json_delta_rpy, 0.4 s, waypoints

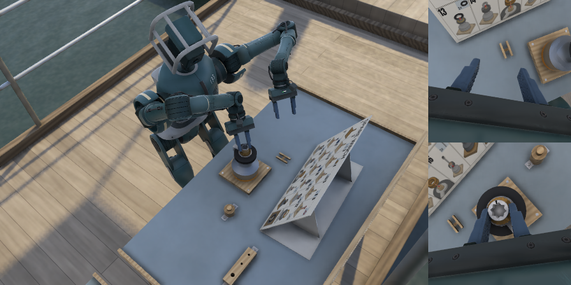R 377 -6 184, 48 -20 -85, -38 -93 0, 31. L 389 235 208, 45 -21 -87, -44 -90 -1, 65. Base. Camera 1083 -711 1458, -50 39 -78, 67 74 -7

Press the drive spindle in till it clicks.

{"right": {"position": {"x": -0.2, "y": -1.1, "z": 4.1}, "rotation": {"roll": 0.6, "pitch": 1.4, "yaw": -0.3}, "grip": 0.20}, "left": {"position": {"x": 0.7, "y": -0.2, "z": 0.6}}, "base": {"forward": -0.5, "left": 0.2, "turn_left": 0.0}}
